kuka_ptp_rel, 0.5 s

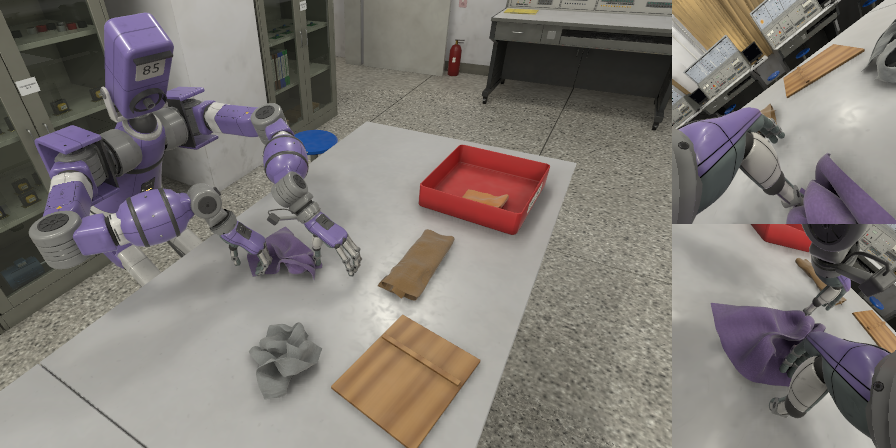R joints 124 44 -87 106 78 -69 35, 542 -96 821, -21 -4 -98, 85 48 -20, 41, tips 15 19 124, 21 75 125, 4 75 125, -13 76 121. L joints 133 9 -109 61 63 -52 68, 742 3 822, 14 0 -99, -99 0 -14, 89, tips 15 5 125, 21 -99 125, 4 -99 125, -12 -99 122. Torso joints 263. Base. Camera 1199 -679 1543, -44 68 -59, 85 52 -4

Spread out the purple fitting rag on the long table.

R: PTP_REL {A1 0.06, A2 1.42, A3 -0.09, A4 3.82, A5 -1.77, A6 -1.11, A7 5.09}
R: GRIP(42.0)
L: PTP_REL {A1 0.12, A2 2.19, A3 0.06, A4 1.82, A5 -0.48, A6 0.34, A7 -0.19}
L: GRIP(89.1)
L: SET_thumb({thumb_x 0.7, thumb_y 0.9, thumb_z -1.0})
